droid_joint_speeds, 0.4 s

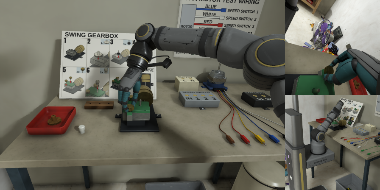R joints -5 48 54 59 0 91 -94, 394 320 940, 0 0 -100, -79 61 0, 11, tips 13 22 104, 14 54 105, 6 37 60. Torso joints 429. Base. Camera -33 319 1179, 90 -8 -42, -7 -100 4

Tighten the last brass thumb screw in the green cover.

[0.59, -0.86, -0.04, 1.21, 0.54, -1.39, 1.07, 1.00, 0.000, 0.002, -0.001, 0.000, -0.003, -0.001, 0.000, 0.000, -0.009, 0.000, 0.000, 0.000, 0.000]
